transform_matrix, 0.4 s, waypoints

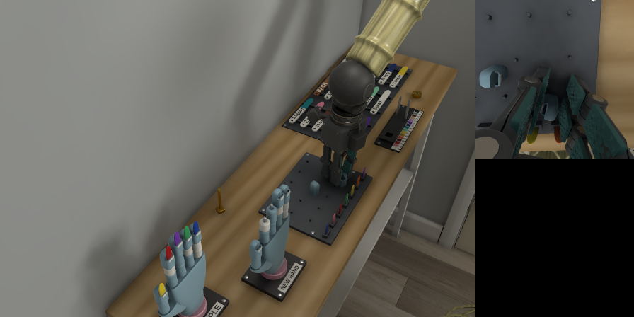R 542 97 29, 2 1 -100, -12 -99 -1, 23. Camera 107 793 791, 55 -50 -67, -70 -72 -3
matrix: 0.993 -0.117 0.016 0.542 -0.118 -0.993 0.009 0.097 0.015 -0.011 -1.000 0.029; gripper: 0.023

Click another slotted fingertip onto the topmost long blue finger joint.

matrix: 0.993 -0.118 0.016 0.541 -0.118 -0.993 0.009 0.097 0.015 -0.011 -1.000 0.033; gripper: 0.000
